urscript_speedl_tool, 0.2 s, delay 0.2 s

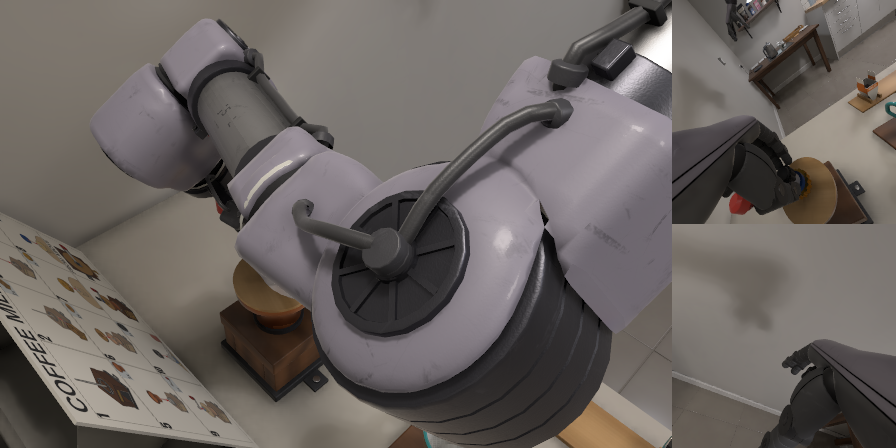R 562 285 1010, 0 100 0, -52 0 85, 96, tips 15 -12 123, 26 105 124, 5 106 125, -16 106 122, -40 102 103. L -56 486 464, -1 100 1, -67 0 -74, 25, tips 17 -27 124, 22 -66 125, 5 -68 125, -12 -43 56, -28 -40 51. Base. Camera 1455, 1 70 71, 100 -2 0

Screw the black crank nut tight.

speedl(in_tool([0.000, 0.000, 0.000, 0.00, 0.00, 0.00]), a=5) # right
rq_move(0) # right
set_thumb([0.000, 0.000, 0.000]) # right
set_index([0.000, 0.000, 0.000]) # right
set_middle([0.000, 0.000, 0.000]) # right
set_ring([0.000, 0.000, 0.000]) # right
set_little([0.000, 0.000, 0.000]) # right
speedl(in_tool([0.000, 0.000, -0.010, 0.00, 0.00, 0.00]), a=5) # left
rq_move(151) # left
set_thumb([0.000, 0.000, 0.000]) # left
set_index([0.000, 0.000, 0.000]) # left
set_middle([0.000, 0.000, 0.000]) # left
set_ring([0.001, 0.006, 0.022]) # left
set_little([0.001, 0.004, 0.015]) # left
set_base([0.000, 0.000, 0.00])
